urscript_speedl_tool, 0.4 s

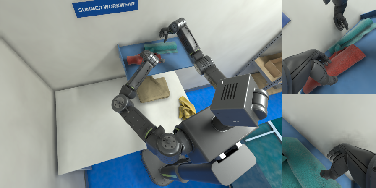R 205 762 871, -7 100 -5, -38 2 92, 42, tips 13 12 104, 17 66 105, 3 66 105, -10 67 102, -23 69 92. L 84 774 674, 1 98 21, 21 20 -96, 42, tips 12 -12 105, 18 -67 106, 4 -67 105, -11 -68 102, -23 -69 92. Base. Camera 1214, 5 88 47, 100 -6 0

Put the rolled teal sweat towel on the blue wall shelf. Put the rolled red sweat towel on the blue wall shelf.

speedl(in_tool([-0.008, 0.006, 0.078, 0.10, 0.01, 0.01]), a=5) # right
rq_move(122) # right
set_thumb([0.000, 0.000, 0.000]) # right
set_index([0.000, 0.000, 0.000]) # right
set_middle([0.000, 0.000, 0.000]) # right
set_ring([0.000, 0.000, 0.000]) # right
set_little([0.000, 0.000, 0.000]) # right
speedl(in_tool([0.005, 0.011, 0.051, -0.04, 0.02, -0.01]), a=5) # left
rq_move(122) # left
set_thumb([0.000, 0.000, 0.000]) # left
set_index([0.000, 0.000, 0.000]) # left
set_middle([0.000, 0.000, 0.000]) # left
set_ring([0.000, 0.000, 0.000]) # left
set_little([0.000, 0.000, 0.000]) # left
set_base([0.000, 0.000, 0.000])
